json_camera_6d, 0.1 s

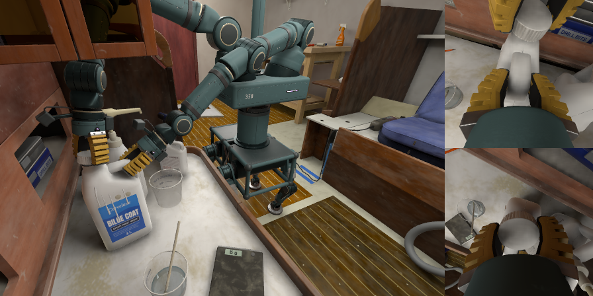R -342 24 528, -10 96 24, -87 -21 45, 54. L -276 51 593, -72 66 -21, -58 -40 71, 31. Camera 592, 0 -87 -49
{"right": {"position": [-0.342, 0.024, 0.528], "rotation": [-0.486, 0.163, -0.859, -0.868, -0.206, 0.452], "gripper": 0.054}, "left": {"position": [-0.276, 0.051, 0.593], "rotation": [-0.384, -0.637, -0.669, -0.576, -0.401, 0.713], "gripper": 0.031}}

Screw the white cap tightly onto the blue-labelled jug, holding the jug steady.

{"right": {"position": [-0.343, 0.027, 0.526], "rotation": [-0.494, 0.255, -0.831, -0.867, -0.218, 0.448], "gripper": 0.044}, "left": {"position": [-0.276, 0.052, 0.594], "rotation": [-0.385, -0.639, -0.666, -0.574, -0.399, 0.715], "gripper": 0.004}}
